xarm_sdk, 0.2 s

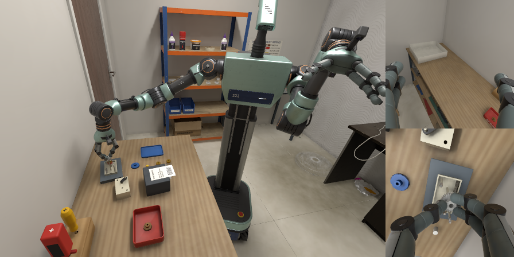R 481 -648 126, 5 -4 -100, 77 -64 7, 6, tips 0 -12 146, 12 9 146, -12 12 147. L 635 117 606, 92 -24 -31, -21 -97 12, 126, tips 0 75 145, 12 -74 147, -12 -74 147. Base. Camera 1101 -140 724, -84 -14 -52, -19 98 5
right.set_servo_cartesian([481.3, -648.3, 126.3, 176.2, 0.0, 50.5])
right.set_gripper_position(38)
right.move_thumb(0.0, -12.3, 145.7)
right.move_index(11.5, 8.9, 145.7)
right.move_middle(-11.5, 11.9, 146.9)
left.set_servo_cartesian([635.4, 117.2, 606.2, 159.0, -70.8, 7.5])
left.set_gripper_position(850)
left.move_thumb(0.0, 75.1, 145.4)
left.move_index(11.5, -74.1, 146.5)
left.move_middle(-11.5, -74.1, 146.5)
base.move(0.0, 0.0, 0.0)

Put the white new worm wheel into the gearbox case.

right.set_servo_cartesian([479.0, -649.2, 123.7, 176.6, -0.6, 50.5])
right.set_gripper_position(0)
right.move_thumb(0.0, -8.4, 144.3)
right.move_index(11.5, 7.8, 145.5)
right.move_middle(-11.5, 7.5, 145.5)
left.set_servo_cartesian([635.1, 116.8, 606.3, 158.8, -70.8, 7.6])
